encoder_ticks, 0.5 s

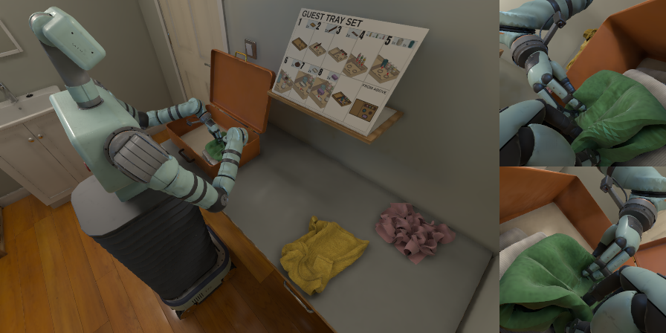R joints 25 13 -26 95 75 -84 -24, 433 -9 81, 13 12 -98, 15 98 14, 1, tips 13 34 103, 18 49 106, 0 47 105. L joints 25 29 -27 94 95 -78 -39, 437 91 80, 13 -21 -97, -6 97 -22, 0, tips 16 -37 102, 18 -50 106, 7 -47 105. Torso joints 328. Base. Camera -15 -752 836, 42 55 -72, 75 -66 -7
2332,2192,1752,3126,2896,1089,1781,1,13,34,103,18,49,106,0,47,105,2331,2377,1746,3115,3134,1165,1610,0,16,-37,102,18,-50,106,7,-47,105,328,0,0,2048

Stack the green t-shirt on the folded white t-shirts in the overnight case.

2330,2193,1746,3104,2922,1077,1796,0,19,69,82,16,21,90,4,34,98,2332,2376,1732,3089,3158,1152,1624,0,18,-68,82,16,-21,91,4,-34,98,328,0,0,2048
